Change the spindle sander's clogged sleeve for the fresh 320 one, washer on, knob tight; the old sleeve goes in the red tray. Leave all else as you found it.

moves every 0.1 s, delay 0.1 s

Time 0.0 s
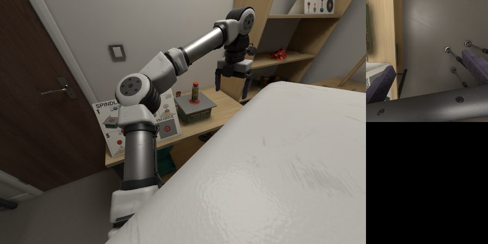C542 R549564367513599500567491426110e473541321

hold
R500498500
R500492500e500492500
R500484500e500484500
R500476500e500477500
R500472500e502475499
R500474500e502476499
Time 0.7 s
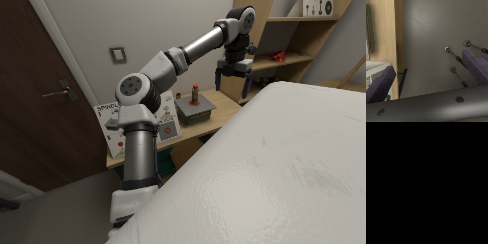C542 R549564367513599500567491426110e473541321

R500478500e501478500
R500480500e499479500
R500478500e500478500
R500479500e500479500
R500479500e500479500
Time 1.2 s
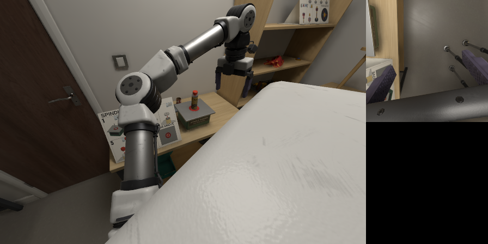C542 R549563367513599500567491427110e473540320

R500480500e500479500
R500481500e499480501
R500487500e497483501
hold
R500500500
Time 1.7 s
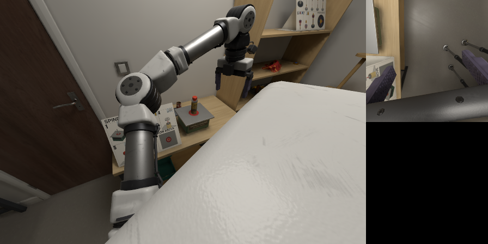C542 R549564367513599500567491426110e473541321

hold
hold
hold
hold
B502498500
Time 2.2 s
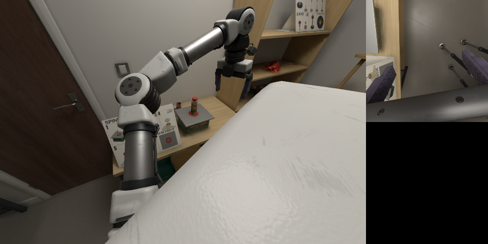C542 R549564367513599500567491426110e473541321

B508492500
B516484500
B524477500
B531471500
B536465500
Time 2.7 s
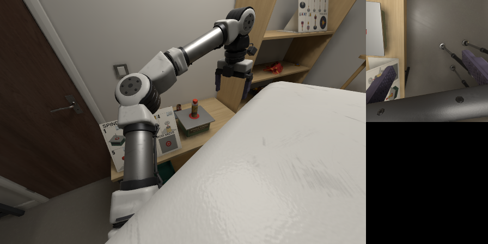C542 R549564367513599500567491426110e473541319

B540461500
B543458500
B544457500
B544457500
B542458500
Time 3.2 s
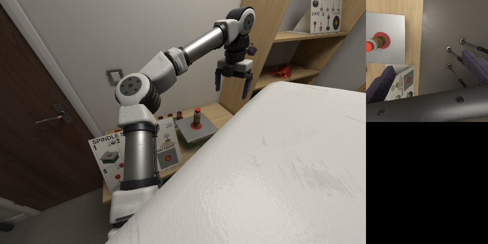C542 R549564367513599500567491426110e473541317

B539461500
B535466500
B530472500
B523478500
B515485500
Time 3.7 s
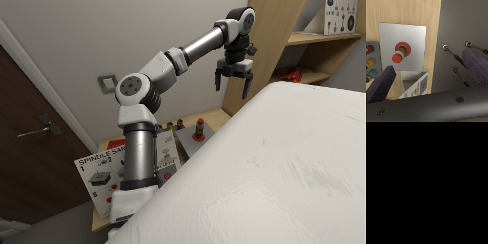C542 R549564367513599500567491426110e473541319

B507493500
hold
hold
hold
hold
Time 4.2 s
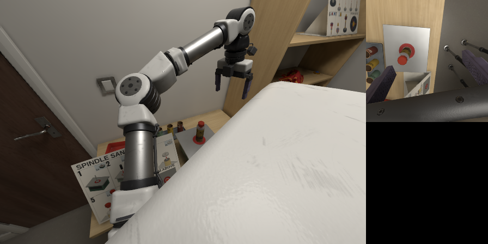C542 R549564367513599500567491426110e473541321

hold
hold
R496507501500505501494
R492515503501510501484
R488523505501514502500
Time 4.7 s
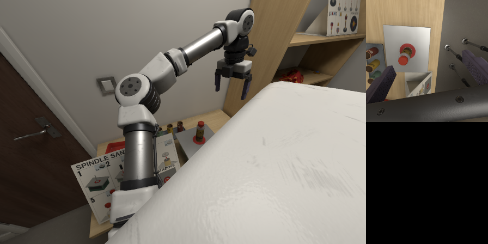C542 R548566367512599499564492424110e472541321

R486526505501517502475
R485529505501519502500
R484529505501519502466
R484529505502519502500
R485529506502519502473
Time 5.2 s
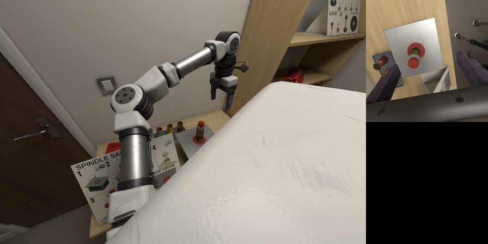C542 R541579370508600498539495408086e466549323

R485530506502519503500
R485530506501519503500
R484529506501519503500
R485528505501519502500
R484528506501518502500
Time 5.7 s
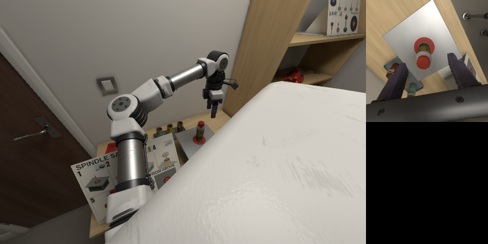C542 R534594373503600499506499400066e460557324

R485528505501518502500
R487524505501515502500
R491518503501511502500
R496509502501506501500
hold
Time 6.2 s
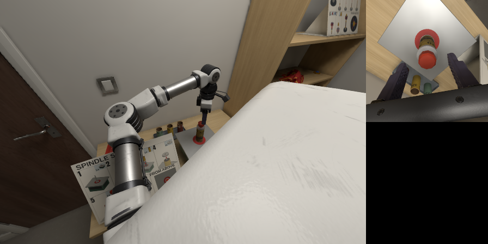C542 R528606375500600500481500402066e455563324

hold
hold
R495508501500500500490
R492516502
R492521502500499500500
R497519501
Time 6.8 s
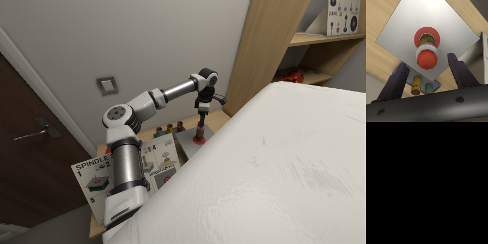C542 R525610375500600500480500402059e453565323

R500517500
R500513500
R500508500
hold
hold
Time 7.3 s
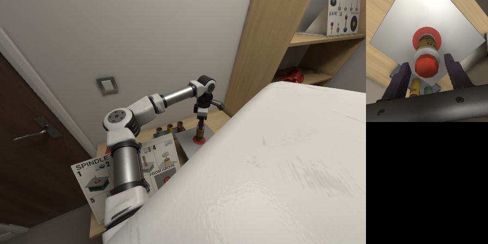C542 R525617375500600500481500402056e452569323

R500500500500500500460
R500500500500500500460
R500500500500500500460
R500500500500500500460
R500500500500500500466
hold
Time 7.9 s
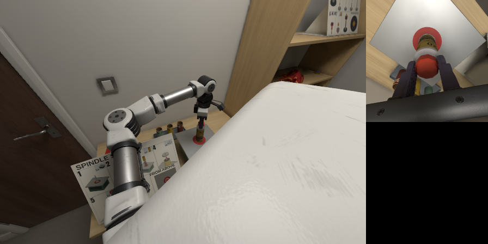C542 R525617375500600500481500402034e452569323

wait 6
R500500500500478500500
R500500500499456500500
R500500500499444500500
R500500500499444500500e498497498
R500500500499443500500
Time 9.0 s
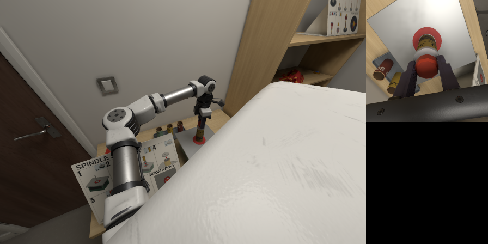C542 R525617376500600500528501404034e452567323

R500500500499443500500
R500500500499443500500
R500500500499443499500
R500500499499443499500e499496499
R500500499499443499500
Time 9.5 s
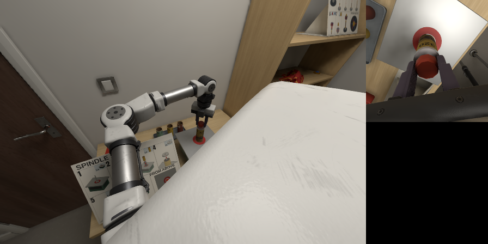C542 R525617376499600501595501470034e452564323

R500500499499443499500
R500500499499443499500
R500500500499443499500
R500500499500443499500
R500500499500442499500
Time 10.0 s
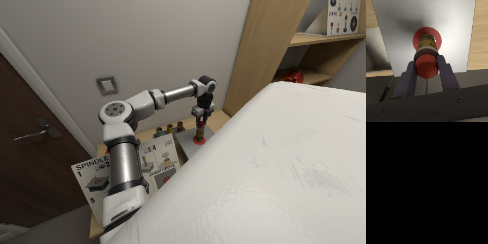C542 R525617376499600500578500562034e453561322

R500500499500443499500e500494498
R500500499500443499500
R500500500500447499500
R500500500500465499500
R500500500500485499500
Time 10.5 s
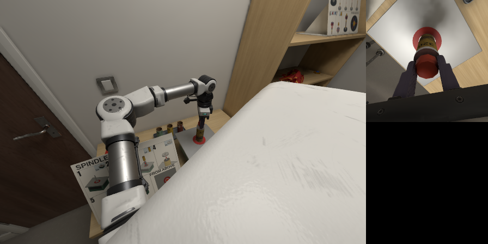C542 R525616375499600500492500600034e453556321

hold
hold
R500500499500500499511
hold
hold
R500500500
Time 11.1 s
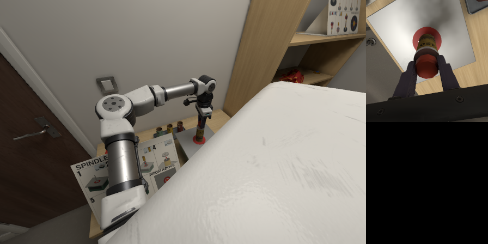C542 R525616375499600500479500598038e453555321

R500500500500504500500
R501500501500523500500
R501500500500543500500
R500500500500555500500
R499500500500558500500
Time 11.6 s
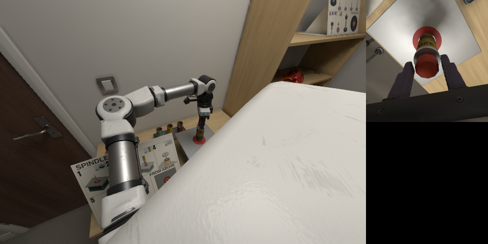C542 R525616375500600500508500600045e453557321

R500500500500559500500
R500500500500559500500
R500500500501558500500
R500500500501558499500
R500500500500558499500
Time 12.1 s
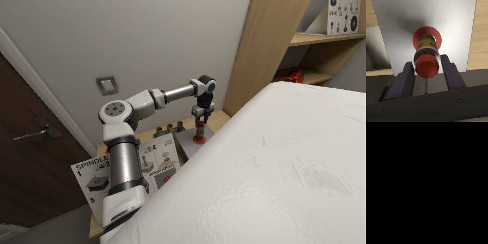C542 R525616375500600500588500547045e452561322

R500501500500558500500
R500500500500558500500
R500500500501559500500
R500500500501559500500
R500500500500558500500
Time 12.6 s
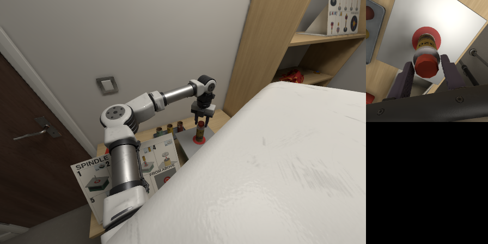C542 R525616375500600500587500450045e452565323

R500500500500558500500
R500500501500558500500e501508502
R500500500500559500500
R500500500500559500500
R500500500501558500500
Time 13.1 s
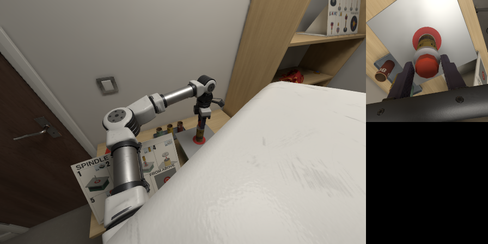C542 R525616376500600500504500400045e452569323

R500500500500558500500
R500500500500558500500
R500500500500559500500
R500500500501559500500
R500500500500558500500
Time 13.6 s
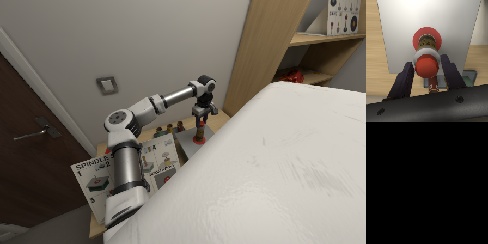C542 R525616375500600500417500444045e452571324

R500500500500558500500
R500500500500558500500
R500500500500559500500
R500500500500555500500e501507501
R500500500500536500500
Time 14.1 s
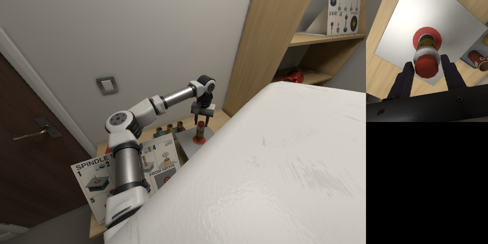C542 R525616375500600500408500540045e452572324

hold
R500500500
R500500500500500500460
R500500500500500500460
R500500500500500500460
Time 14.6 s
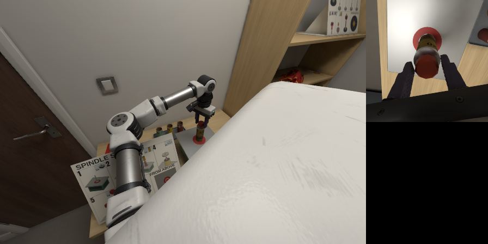C542 R525616375500600500426500567045e453573324

R500500500500500500464
R500500500500496500500
R500500500500478500500
R500500500500457500500
R500500500500444500500
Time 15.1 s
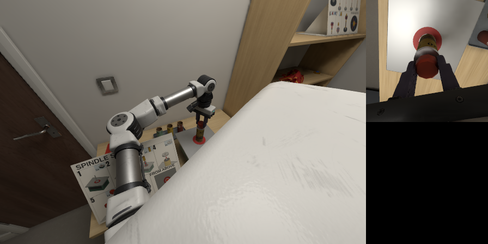C542 R525616375500600499419500559034e453573324

R500500500500442500500
R500500500500442500500
R500500500500441500500
R500500500499441500500e500499500
R500500500499442500500
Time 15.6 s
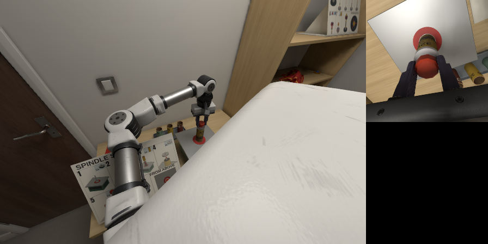C542 R525616375500600500406500465034e452571324

R500500500499442500500
R500500500499441500500
R499500500499441500500
R499500500499442500500
R499500500499442500500
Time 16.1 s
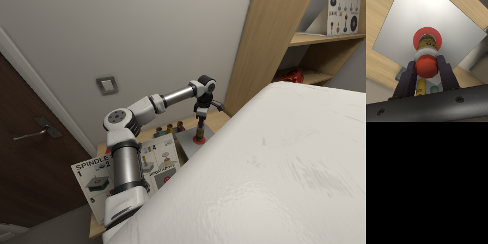C542 R525616376500600501480501402034e452569323

R500500500499441499500e500499500
R500500500499441499500
R500500499499441499500
R500500499499442499500
R500500499499442499500
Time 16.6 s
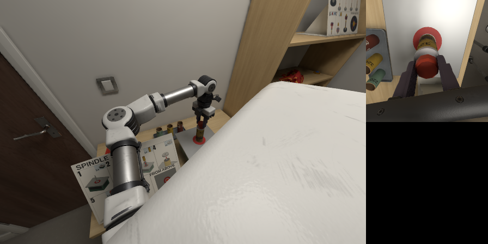C542 R525616376499600501572501431034e452567323

R500500499499442499500
R500500499499441499500
R500500499499441499500
R500500499500442499500
R500500499500442499500
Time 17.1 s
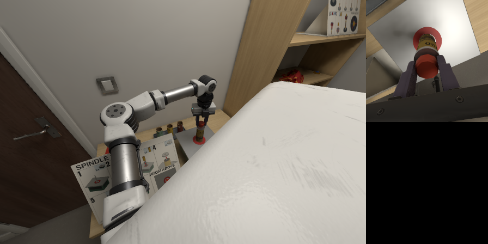C542 R525616376499600500597501525034e453562322

R500500499500442499500e498496498
R500500499500441499500
R500500499500441499500
R500500499500441499500
R500500499500446499500
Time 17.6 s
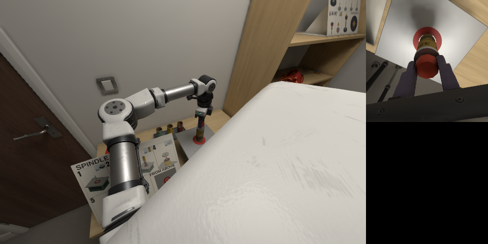C542 R525616375499600500531501595034e453559322

R500500500500464499500
hold
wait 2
R500500500501500499511
hold
hold
